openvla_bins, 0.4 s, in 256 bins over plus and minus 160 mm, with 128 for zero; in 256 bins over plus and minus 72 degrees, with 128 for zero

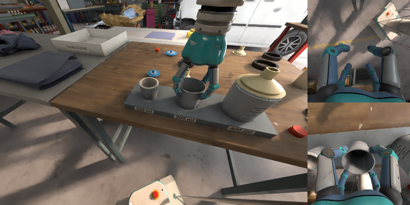R 103 -44 280, -1 69 72, 44 65 -62, 66, tips 0 -41 123, 39 0 123, 0 39 123, -40 0 123. L -453 -6 49, 0 69 72, 93 -26 25, 58, tips 0 35 123, 35 0 123, 0 -36 123, -36 0 123. Base. Head -21 46. Camera 249, 0 -69 -72

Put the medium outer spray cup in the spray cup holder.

128 127 128 128 128 128 141 128 118 129 142 127 130 130 142 131 114 127 131 128 128 128 128 128 128 117 128 128 128 128 128 128 128 128 128 128 128 128 128 128 128 128 128
